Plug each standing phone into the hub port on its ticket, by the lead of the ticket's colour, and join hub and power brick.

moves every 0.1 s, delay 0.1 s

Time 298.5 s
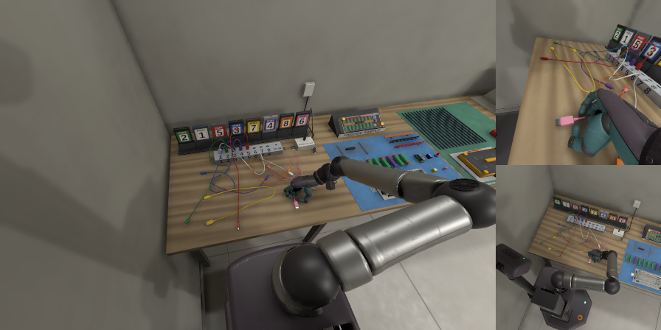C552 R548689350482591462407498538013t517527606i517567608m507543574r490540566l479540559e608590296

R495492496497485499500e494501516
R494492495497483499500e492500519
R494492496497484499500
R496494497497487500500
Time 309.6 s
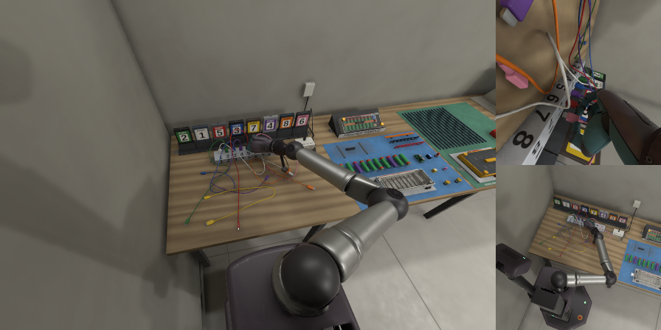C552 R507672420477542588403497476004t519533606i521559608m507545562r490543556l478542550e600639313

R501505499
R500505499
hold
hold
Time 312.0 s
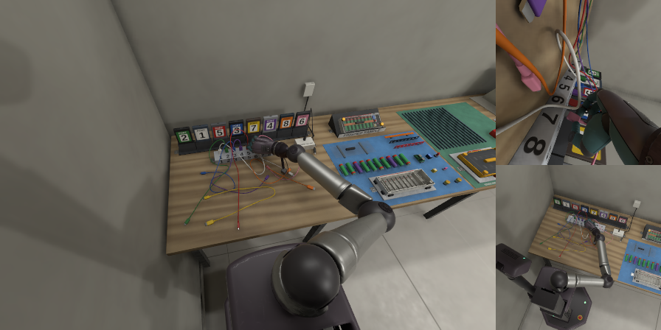C552 R507674421474540588404490476004t520533607i518559608m507545563r490543555l478542550e598646312

Ri504480486
hold
hold
hold
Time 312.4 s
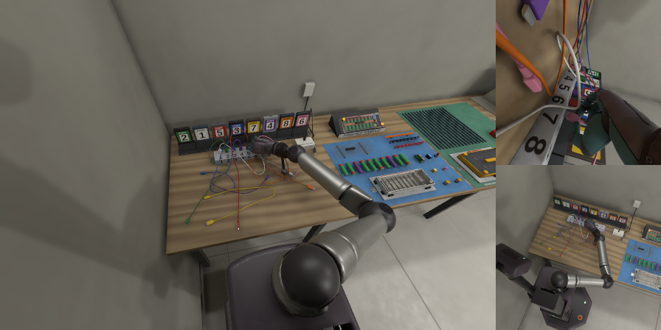C552 R507674421474540588404490476004t520533607i519559608m507545563r490543555l478542550e598646311

hold
hold
R500501499501497498500
R499501498502494496500
R498501498503491494500
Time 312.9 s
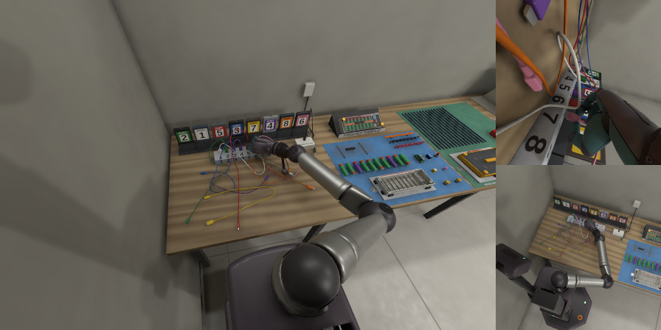C552 R508674421473540588404491474004t520533607i519559608m507545563r490543555l478542550e598646311

R497501498503490492500
R498501499503495493500
R498501499502501494500
R498502498501509497500
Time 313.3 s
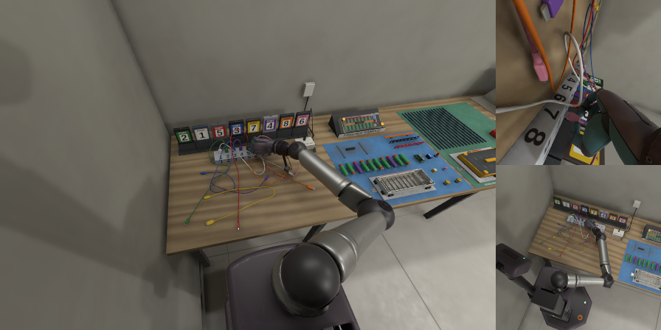C552 R507674420469539587406499467004t520533607i519559608m507545563r490543555l478542550e597645313

R498502498501513498500
R498502498500516499500
R498501498500515500500
R498502499500508500500
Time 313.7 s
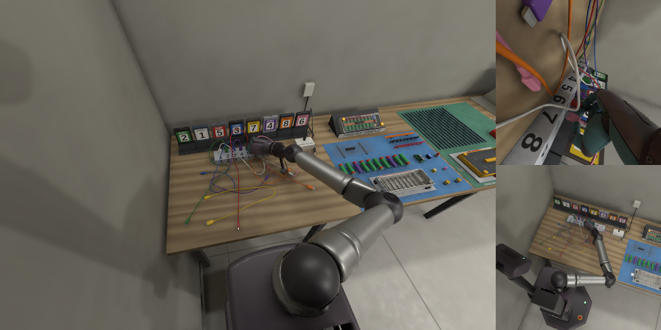C552 R507674420481539590402501479004t520533607i519559608m507545563r490543555l478542550e599637315

R499502500501500500500
R500502500500494500500e497534491
R501502500500492500500
R500502500500493500500
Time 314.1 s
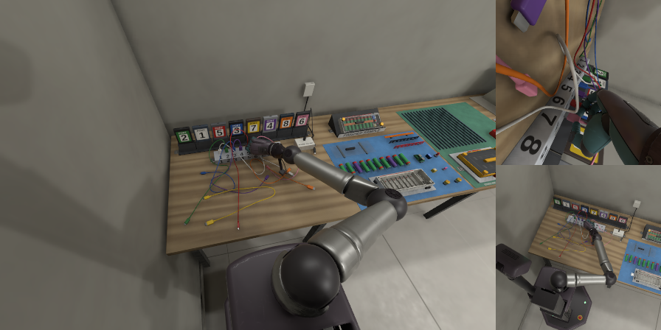C552 R507674420481539590402501479004t520533607i519559608m507545563r490543555l478542550e599636315

hold
hold
hold
R500502499
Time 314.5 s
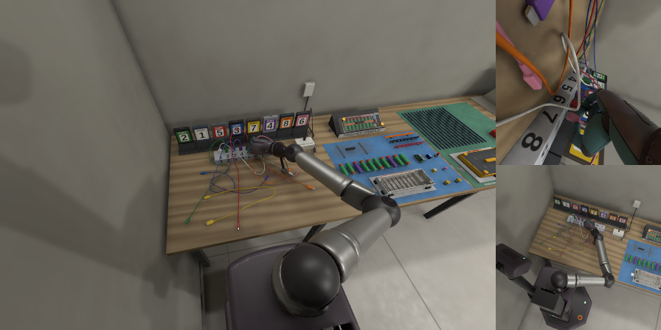C552 R507674420478539589403501476004t520533607i519559608m507545563r490543555l478542550e599640314

hold
hold
R499502499500498501500
R499502499500495502500
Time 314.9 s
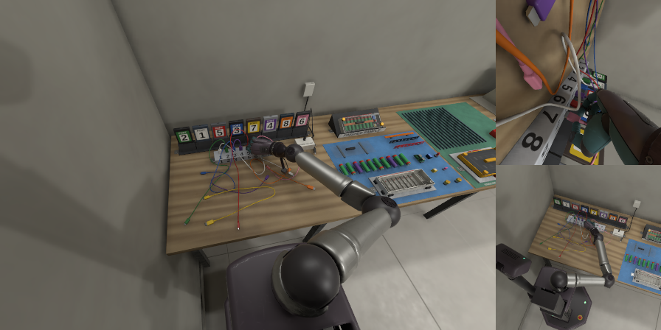C552 R507674420478539589403501475004t520533607i519559608m507545563r490543555l478542550e599641314

R499502499499495503500
R499502499499496504500
R498503499499501504500
R498503499500506503500
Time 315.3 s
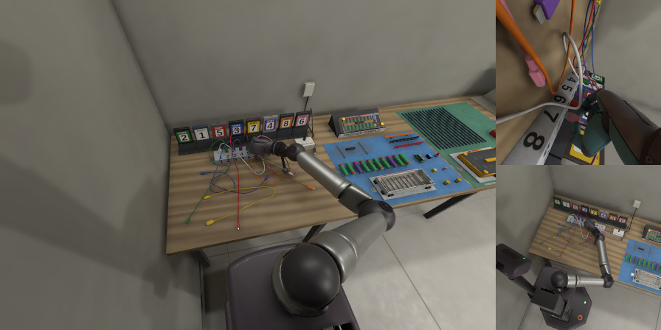C552 R507674420473539588404498471004t519533607i519559608m507545563r490543555l478542550e597646313

R498503498499506503500
R498504498
R498504499499499502500
R497505499500496501500
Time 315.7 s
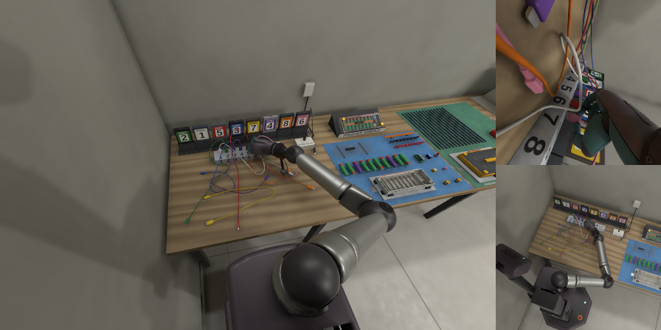C552 R507674421476539589403494476004t518533607i519559608m507545563r490543555l478542550e598646312

R497504499500495501500e496510499
Re497506500
hold
hold
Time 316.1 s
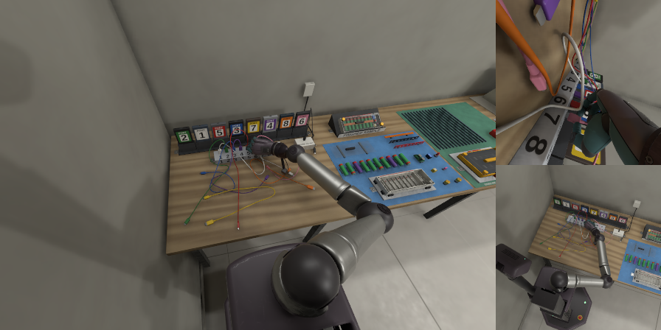C552 R506674421472538588404494472004t518533607i519559608m507545563r490543555l478542550e597648312

hold
hold
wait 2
Re501495502
Re503490503
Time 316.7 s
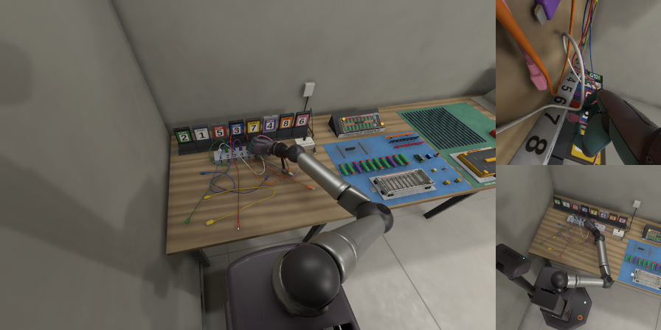C552 R506674421472538588404494472004t518533607i519559608m507545563r490543555l478542550e597648312

R498503498500501500500
R498503498500503501500
R498503498500505502500
R499503499499505502500
